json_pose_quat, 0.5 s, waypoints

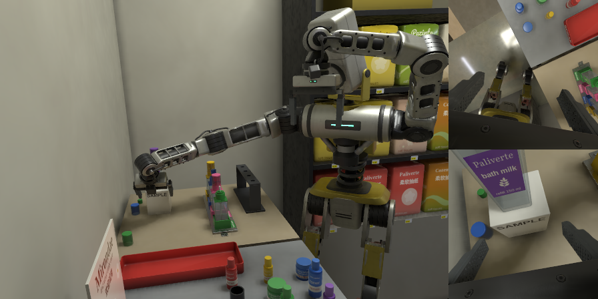R 384 -635 921, -53 -36 -77, -56 83 0, 110. L 404 -10 1237, 0 0 -100, 0 -100 0, 110. Base. Camera 1290 244 1395, -83 -51 -24, -51 86 -5
{"right": {"position": [0.384, -0.635, 0.921], "rotation": [0.327, 0.277, -0.898, 0.101], "gripper": 0.110}, "left": {"position": [0.404, -0.010, 1.237], "rotation": [0.000, 1.000, 0.000, 0.000], "gripper": 0.110}, "base": [0.000, 0.000, 0.000]}

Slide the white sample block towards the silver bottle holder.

{"right": {"position": [0.351, -0.658, 0.875], "rotation": [0.325, 0.277, -0.899, 0.102]}}
